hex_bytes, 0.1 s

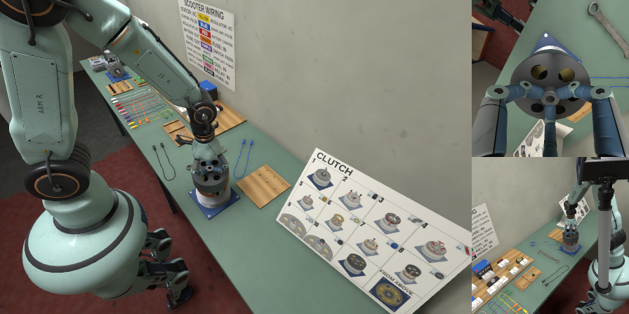R -97 574 479, 0 100 -1, 71 1 71, 21, tips 0 -19 132, 15 9 132, -17 9 132. Base. Camera 736, -1 73 68, 100 2 0

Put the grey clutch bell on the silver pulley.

80080281E800800800F39800800800800800800800800800800800800
